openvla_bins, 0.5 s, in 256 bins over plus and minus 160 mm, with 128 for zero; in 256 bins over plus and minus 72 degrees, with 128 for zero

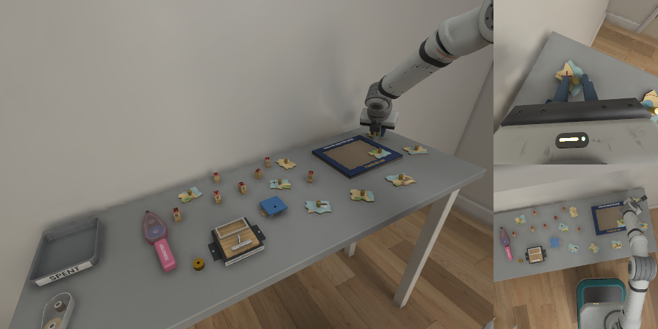R 501 -124 938, 42 38 82, 82 24 -52, 24. Camera 465, -9 -84 -53

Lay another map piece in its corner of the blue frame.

128 128 128 128 128 128 0
